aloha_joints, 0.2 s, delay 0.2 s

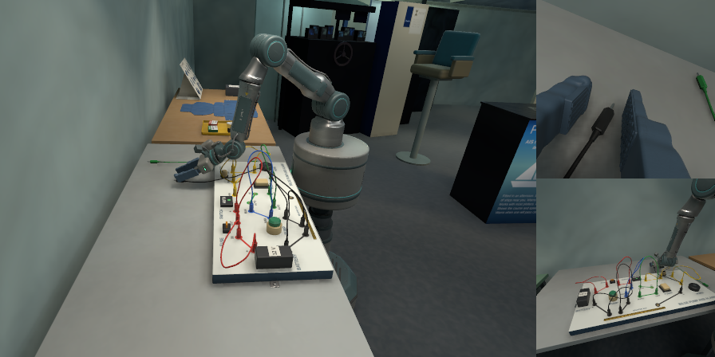R joints -45 52 115 -139 51 -20, 575 372 42, 87 15 -48, 24 -96 15, 35. Torso joints 192. Base. Camera 5 1491 629, 17 -88 -44, -97 -22 7
[-0.793, 0.904, 2.006, -2.419, 0.892, -0.342, 0.38, 0.192, 0.000, 0.000, 0.000]

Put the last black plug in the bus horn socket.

[-0.797, 0.914, 2.001, -2.413, 0.899, -0.340, 0.26, 0.192, 0.000, 0.000, 0.000]
